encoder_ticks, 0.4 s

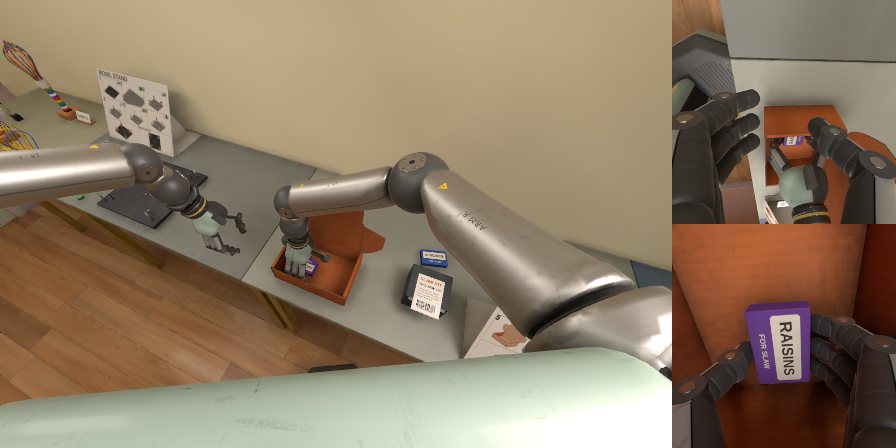R joints 78 -7 -116 65 -62 -2 12, 495 71 29, 0 0 -100, -89 46 0, 45, tips 0 -34 145, 23 29 146, 0 29 146, -23 29 146. L joints 100 50 -125 98 -49 14 -70, 532 256 153, 0 -30 -96, 88 -45 14, 43, tips 0 31 145, 23 -30 147, 0 -30 147, -23 -30 147. Torso joints 925. Base. Head -5 54. Camera 129 -4 761, 58 -5 -81, -8 -100 0
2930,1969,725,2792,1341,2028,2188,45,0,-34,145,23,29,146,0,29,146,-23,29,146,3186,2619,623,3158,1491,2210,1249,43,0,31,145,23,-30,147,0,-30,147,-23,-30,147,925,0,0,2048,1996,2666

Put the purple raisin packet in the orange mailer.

2923,1968,721,2786,1347,2025,2184,30,0,-26,143,23,26,145,0,23,145,-23,25,145,3186,2618,623,3157,1491,2211,1249,44,0,31,145,23,-30,147,0,-30,147,-23,-30,147,925,0,0,2048,1995,2666
